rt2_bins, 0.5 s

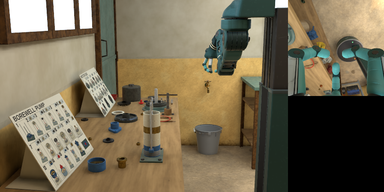R 117 -557 260, 0 0 -100, -68 73 0, 33, tips 0 -25 136, 21 12 136, -21 12 136. Base. Camera 376 1666 565, 7 -98 -20, -100 -7 -2

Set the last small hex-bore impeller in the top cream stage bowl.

0 129 128 129 128 128 128 198 128 128 128 128 128 128 128 128 128 160 128 128
